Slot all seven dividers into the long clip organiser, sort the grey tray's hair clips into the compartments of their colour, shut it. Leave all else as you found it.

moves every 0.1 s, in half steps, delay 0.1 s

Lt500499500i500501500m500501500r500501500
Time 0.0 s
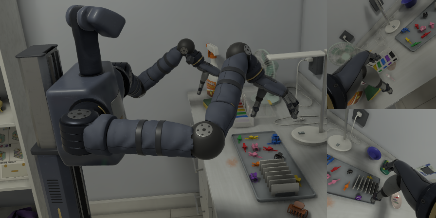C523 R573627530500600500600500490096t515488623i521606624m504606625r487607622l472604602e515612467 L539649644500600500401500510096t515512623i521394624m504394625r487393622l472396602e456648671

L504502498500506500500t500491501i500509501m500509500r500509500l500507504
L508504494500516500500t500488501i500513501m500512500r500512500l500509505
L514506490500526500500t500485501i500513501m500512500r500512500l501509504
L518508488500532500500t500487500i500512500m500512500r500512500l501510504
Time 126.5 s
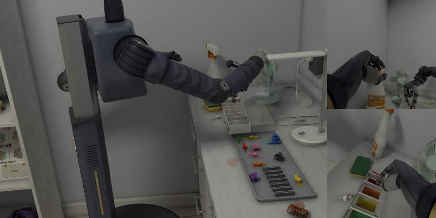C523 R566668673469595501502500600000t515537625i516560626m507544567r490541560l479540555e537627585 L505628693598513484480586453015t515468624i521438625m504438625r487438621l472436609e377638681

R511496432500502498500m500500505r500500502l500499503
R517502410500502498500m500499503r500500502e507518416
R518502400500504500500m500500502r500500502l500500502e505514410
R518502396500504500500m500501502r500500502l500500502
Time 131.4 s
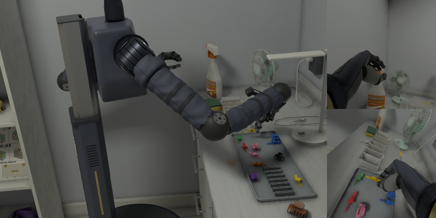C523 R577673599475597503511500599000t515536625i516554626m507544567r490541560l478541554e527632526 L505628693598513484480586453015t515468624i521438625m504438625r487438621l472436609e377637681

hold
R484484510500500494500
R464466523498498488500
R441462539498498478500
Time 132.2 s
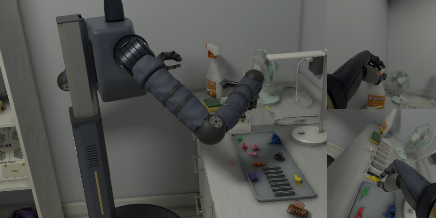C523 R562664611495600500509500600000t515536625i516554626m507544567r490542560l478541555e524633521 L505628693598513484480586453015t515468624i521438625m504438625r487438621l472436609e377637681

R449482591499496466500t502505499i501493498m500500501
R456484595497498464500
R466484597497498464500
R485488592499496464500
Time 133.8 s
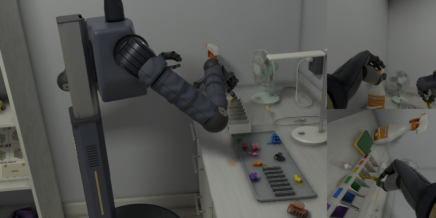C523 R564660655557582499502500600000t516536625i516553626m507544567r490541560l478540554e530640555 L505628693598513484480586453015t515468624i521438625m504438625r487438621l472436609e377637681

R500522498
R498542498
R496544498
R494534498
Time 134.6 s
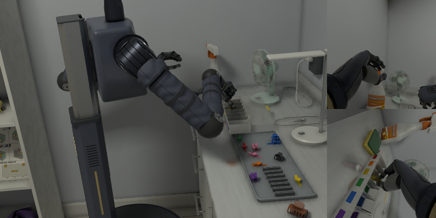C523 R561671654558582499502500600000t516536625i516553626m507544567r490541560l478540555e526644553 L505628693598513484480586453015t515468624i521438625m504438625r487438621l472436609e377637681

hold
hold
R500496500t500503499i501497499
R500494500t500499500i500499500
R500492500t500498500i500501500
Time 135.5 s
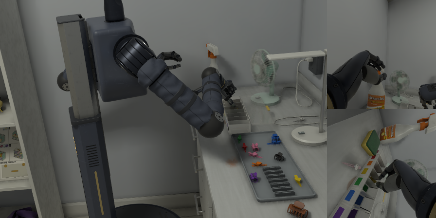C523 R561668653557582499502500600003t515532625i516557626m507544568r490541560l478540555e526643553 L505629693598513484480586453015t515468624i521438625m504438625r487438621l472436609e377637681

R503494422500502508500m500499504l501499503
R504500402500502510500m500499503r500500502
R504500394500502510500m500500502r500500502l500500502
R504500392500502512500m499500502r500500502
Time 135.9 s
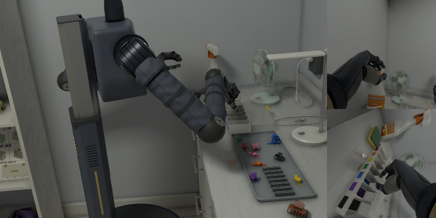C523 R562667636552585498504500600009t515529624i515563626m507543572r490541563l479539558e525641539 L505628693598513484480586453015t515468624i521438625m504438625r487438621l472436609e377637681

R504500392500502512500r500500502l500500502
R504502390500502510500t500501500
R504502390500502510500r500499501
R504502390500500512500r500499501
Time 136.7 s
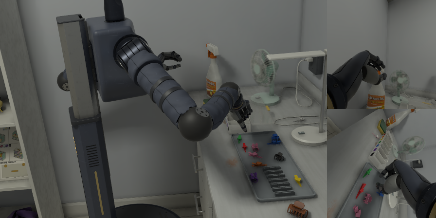C523 R562667589539592498506500600008t516530624i515564626m506543574r490540566l478539560e511615497 L505628693598513484480586453015t515468624i521438625m504438625r487438621l472436609e377637681

R504502390500502512500
R504502392500502512500
R504502394500502512500
R504504406500500510500
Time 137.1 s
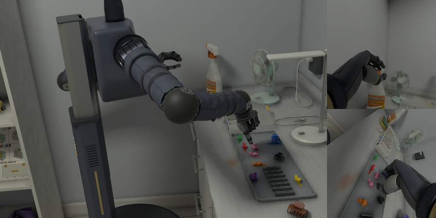C523 R563668565531595498507500600008t516530624i515564626m506543574r490540566l478539560e502596486 L505628693598513484480586453015t515468624i521438625m504438625r487438621l472436609e377637681

R503506422500500508500
R501518450
R502528474
R500522490500500502500
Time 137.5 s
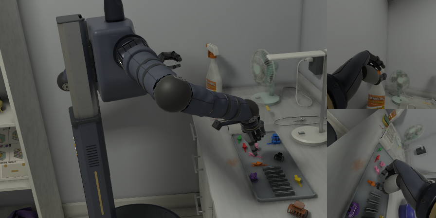C523 R563670551527596498508500600008t516530624i515564626m506543574r490540566l478539560e497586483 L505628693598513484480586453015t515468624i521438625m504438625r487438621l472436609e377637681

hold
hold
hold
hold
R496518500500498500500
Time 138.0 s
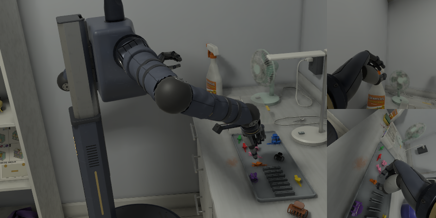C523 R563672550526597498508500600008t516530624i515564626m506543574r490540566l478539560e498588483 L505628693598513484480586453015t515468624i521438625m504438625r487438621l472436609e377637681

R494536500500496500500
R494538500500496500500
R496528502
R498522500
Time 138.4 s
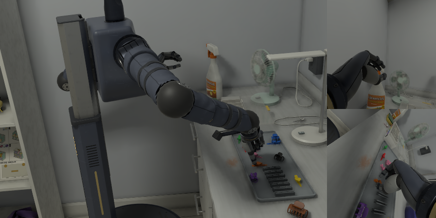C523 R562678550526597499505500600008t516530624i515564626m506543574r490540566l478539560e498591484 L505628693598513484480586453015t515468624i521438625m504438625r487438621l472436609e377637681

R498520500
R500512500
hold
hold
Ri500501499
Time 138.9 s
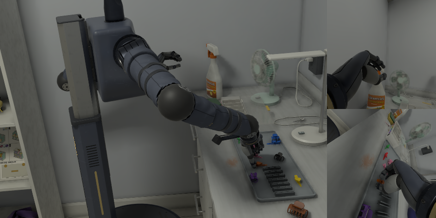C523 R562681550526597499505500600008t516530624i515563626m506543574r490540566l478539560e499593484 L505628693598513484480586453015t515468624i521438625m504438625r487438621l472436609e377637681

Rt499503500i500495499
Rt499504500i500495500m500500501
R500502500
Rt500505500i501496500
R500500500t500504500i500495500
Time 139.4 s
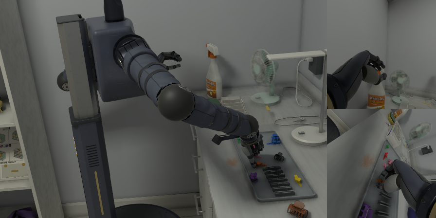C523 R562681550526597499505500600002t515533624i516559626m506543574r490540566l478539560e499593484 L505628693598513484480586453015t515468624i521438625m504438625r487438621l472436609e377637681

R500494498t500504500i500495500
R500486498t500505500i501494500
R502476500t501503499i501496499
R500470502t501507497i501492496m500500497r500500497l501500498
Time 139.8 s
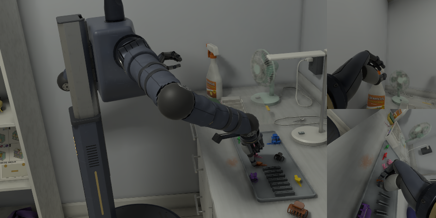C523 R562680550526597499505500600000t515536625i516556627m506543574r490540566l478539560e499592484 L505628693598513484480586453015t515468624i521438625m504438625r487438621l472436609e377637681

R500468502
R500468500t501512497i501491497m500500497r500500497l501500497
R500480500t501511498m500500497r500500497l501500497
Rt501510498m500500497r500500497
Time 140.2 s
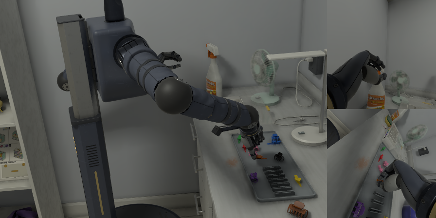C523 R562673550526596499505500600000t515537624i516556626m506543571r490540563l479539557e498588483 L505628693598513484480586453015t515468624i521438625m504438625r487438621l472436609e377637681

R500500500i502489496m500500497r500500497l500500498
Rm501500497r500501497l500501498
R500498504
R496484522500500504500m500501497l500501498
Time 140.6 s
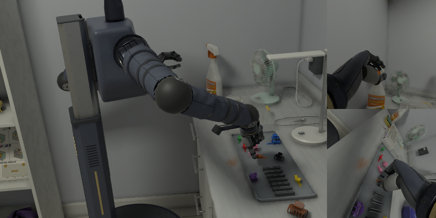C523 R562673550526597499505500600000t515537625i516555626m507543567r490541559l479540554e498587483 L505628693598513484480586453015t515468624i521438625m504438625r487438621l472436609e377637681

R491472546500498508500
R485476572500498512500r500501499l500501499
R481484592500500516500
R482488602500500516500
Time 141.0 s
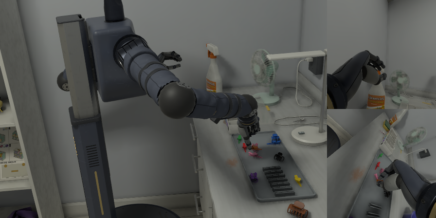C523 R560668562519598499504500600000t515537625i516555626m506544565r490541558l479541552e500592484 L505628693598513484480586453015t515468624i521438625m504438625r487438621l472436609e377637681

R482486602500500516500e551566539
R480486602500500516500
R480488602500500516500
R482488602502500518500
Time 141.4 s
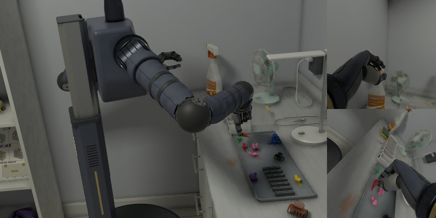C523 R555666584507600499504501600000t515537625i516555626m506544565r490542558l478541552e510606492 L505628693598513484480586453015t515468624i521438625m504438625r487438621l472436609e377637681

R484488602502500518500
R484488602500498518500
R486488604500498518500
R488488604502500516500
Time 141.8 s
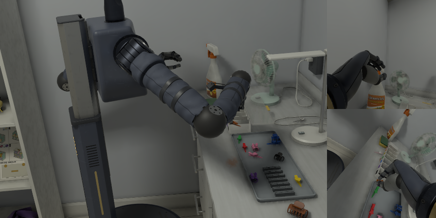C523 R551663606494600500503501600000t515537625i516555626m506544565r490542558l478541552e522619508 L505628693598513484480586453015t515468624i521438625m504438625r487438621l472436609e377637681

R488488602502500514500t502510497i501491497r499501499
R490488602500500514500
R492488604500500516500
R494488604502500516500
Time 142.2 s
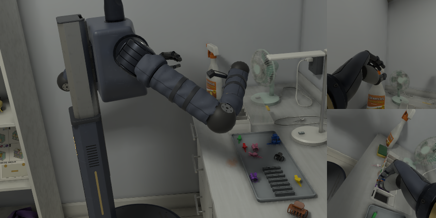C523 R548661628482598500503501600000t515537625i516555626m506544565r490542557l478541552e532626528 L505628693598513484480586453015t515468624i521438625m504438625r487438621l472436609e377637681

R498490604502500516500
R514492600500500516500
R530494596500500518500
R549500583502500518500
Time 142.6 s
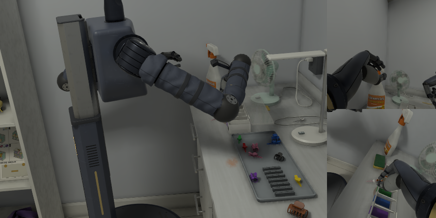C523 R549659650469595500503501600000t515537625i516555626m506544565r490542557l478541552e539628550 L505628693598513484480586453015t515468624i521438625m504438625r487438621l472436609e377637681

R561506567502500516500
R559506547502500512500
R546504529500500506500
R528504514500500502500
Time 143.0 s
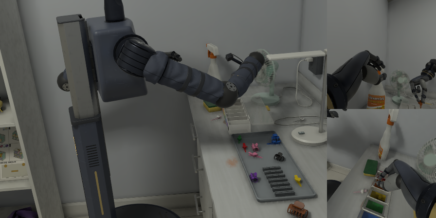C523 R560659664458591501502500600000t515537625i516555626m506544565r490542557l478541552e541624571 L506629693598513484480586452015t515468624i521438625m504438625r487438621l472436609e377637681

hold
hold
hold
hold
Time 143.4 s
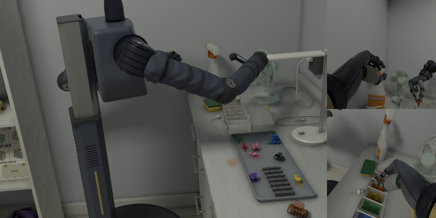C523 R563660665458591501502500600000t515537625i516555626m506544565r490542557l478541552e541623575 L505628693598513484480586453015t515468624i521438625m504438625r487438621l472436609e377637681

hold
R500520500
R500540498
R502542498
R506534500
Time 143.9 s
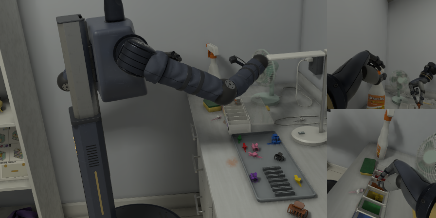C523 R563664664458591501502500600000t515537625i516555626m506544565r490542557l478541552e541624575 L505628693598513484480586453015t515468624i521438625m504438625r487438621l472436609e377637681

R508526502
R510522500
hold
hold
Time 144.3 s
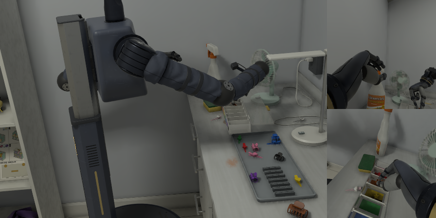C523 R564670665458591501502500600000t515537625i516555626m506544565r490542557l478541552e539625577 L505628693598513484480586453015t515468624i521438625m504438625r487438621l472436609e377637681

R500500500
Rt503511497
Rt502508498i501493498
R500496500t500503499i500498499e504494494
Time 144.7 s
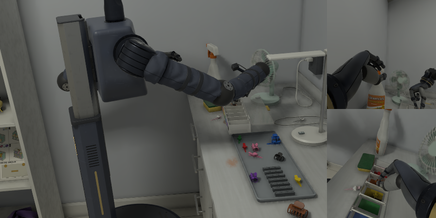C523 R565671664458591501502500600000t516537625i516555626m506544565r490542557l478541552e539626577 L505628693598513484480586453015t515468624i521438625m504438625r487438621l472436609e377637681

R500492500t499499500i500501500
R502492500t499497500i500502500
R502492498t500497500i500503500
R502486494500502500500t500496500i499504500
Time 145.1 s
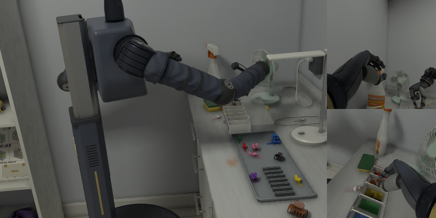C523 R565669665458591501502500600001t515535625i516557626m506544565r490542557l478541552e540625577 L505628693598513484480586453015t515468624i521438625m504438625r487438621l472436609e377637681

R504480486500504500500t500490499i499511499m500499503r500500503l500498502
R507484460500510496500i499511499m500498504r500500504l501498503
R513494432498516492500m500497505r500500504l501499505
R517500410498520490500i500503500m500500506r500500503
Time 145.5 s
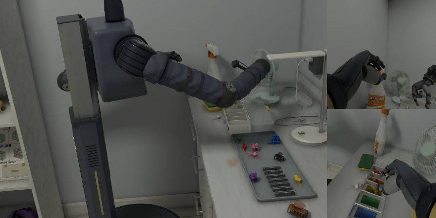C523 R566666659460592503508500600014t515526624i515568625m506543568r490542560l479539555e541625571 L505629693598513484480586452015t515468624i521438625m504438625r487438621l472436609e377637681

R518500400498522490500l500500503
R520500398496524490500m500502503r500500502
R520500398496524488500l500500502e480494392
R520502398498524488500r500499501e476490394
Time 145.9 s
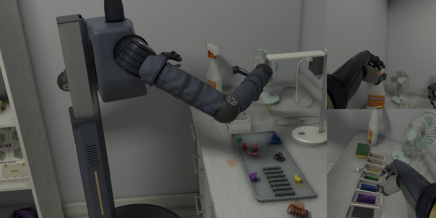C523 R571666638469595507525501597017t515524624i515570625m506543573r490542564l478539559e539628548 L505628693598513484480586453015t515468624i521438625m504438625r487438621l472436609e377637681

R518502396498524490500m500500501r500499501
R518502396496524490500
R520500398496524490500r500499501
R520502400496524490500
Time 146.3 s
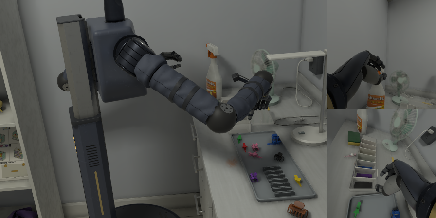C523 R575667615479597509542501591017t515524624i515570625m506543574r490541565l478539560e532626526 L505628693598513484480586453015t515468624i521438625m504438625r487438621l472436609e377638681

R522502398494524490500r500499501
R520502398492522492500
R520500398492524492500
R520500400492524490500
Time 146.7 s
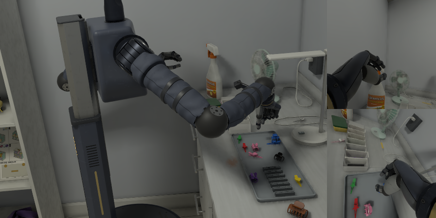C523 R580667593487599508557501582017t515524624i515570625m506543574r490540566l478539560e523620510 L505628693598513484480586453015t515468624i521438625m504438625r487438621l472436609e377638681

R520502400492524490500
R520502400492524492500
R520502400492524492500
R519502410492520492500
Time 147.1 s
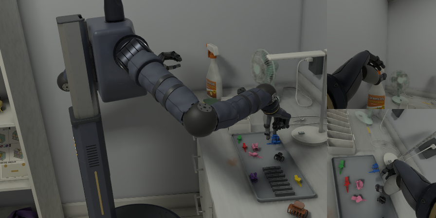C523 R585667571495600504572501570017t515524624i515570625m506543574r490540566l478539560e515613498 L505628693598513484480586453015t515468624i521438625m504438625r487438621l472436609e377638681

R517504424494518492500
R511514448496512494500
R506524472496506498500
R502518488498502500500
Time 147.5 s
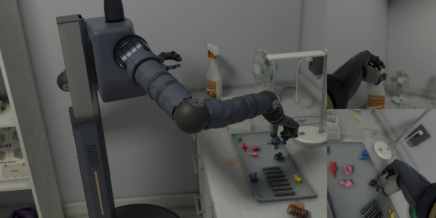C523 R588669557500600500579500561017t515524624i515570625m506543574r490540566l478539560e509607492 L505628693598513484480586453015t515468624i521438625m504438625r487438621l472436609e377638681

hold
R500500500
hold
hold
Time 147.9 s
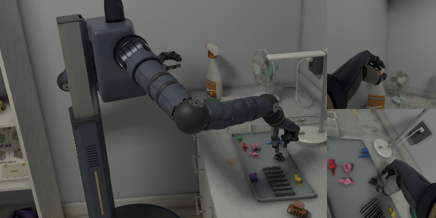C523 R588671556500600500579500561017t515524624i515570625m506543574r490540566l478539560e508607491 L505628693598513484480586453015t515468624i521438625m504438625r487438621l472436609e377638681

R496512504500504500500
R494524506500508500500
R494526504e500504502
R496520502
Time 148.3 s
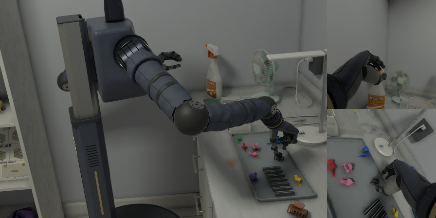C523 R587674556500600500581500558017t515524624i515570625m506543574r490540566l478539560e508608492 L505628693598513484480586453015t515468624i521438625m504438625r487438621l472436609e377638681

R500516500
R500516500
R500510500
hold
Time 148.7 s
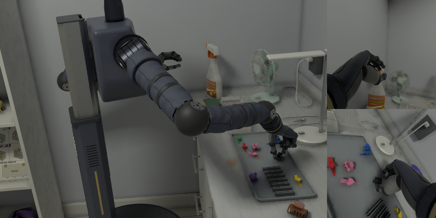C523 R587678556500600500581500558017t515524624i515570625m506543574r490540566l478539560e509609492 L505628693598513484480586453015t515468624i521438625m504438625r487438621l472436609e377637681

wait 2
Rt500504500i500495500
hold
Rt500504500i500495500
Rt500504500i500495500
